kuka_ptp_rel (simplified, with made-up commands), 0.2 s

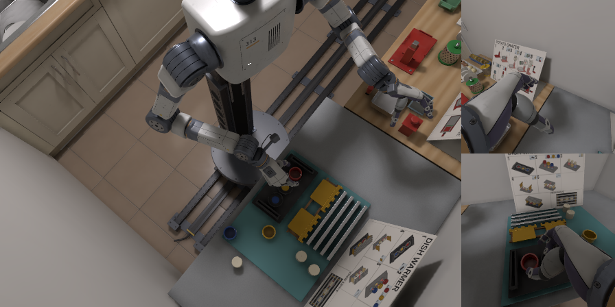R joints -19 21 -23 118 2 -42 62, 402 -90 86, 18 58 -79, 96 -28 1, 41, tips 15 8 124, 15 85 125, 6 43 74, -10 40 66, -22 40 58. L joints 6 30 -16 127 -11 -85 98, 535 287 260, 59 -20 -78, -45 -89 -11, 96, tips 15 12 123, 21 -106 124, 4 -106 125, -13 -107 122, -28 -104 102. Torso joints 896. Base. Camera 650 -416 1421, -32 14 -94, 61 79 -9

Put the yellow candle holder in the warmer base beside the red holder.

R: PTP_REL {A1 -1.30, A2 1.37, A3 4.46, A4 2.68, A5 0.00, A6 -2.53, A7 2.82}
R: GRIP(41.2)
L: PTP_REL {A1 -0.03, A2 0.03, A3 0.05, A4 -0.02, A5 0.05, A6 0.06, A7 0.01}
